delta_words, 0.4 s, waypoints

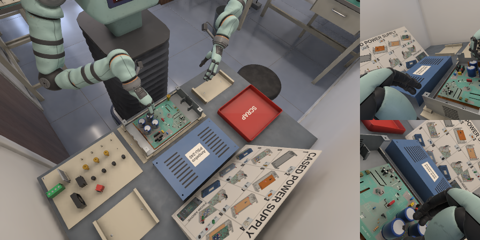R -82 639 390, -3 100 -3, 74 0 -68, 27, tips 12 19 104, 17 59 105, 4 60 105. L 149 580 553, -45 86 -23, -15 19 97, 78, tips 12 6 104, 18 -84 105, 3 -85 106. Base. Camera 731, 7 88 48, 100 -8 0

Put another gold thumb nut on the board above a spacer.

R left 106 near 121 tipaway 2 ccw 18 tipright 1 open 1t500500500i500499500m500500500 L right 0 tipaway 0t500501500i500499500m500500499 B500500500
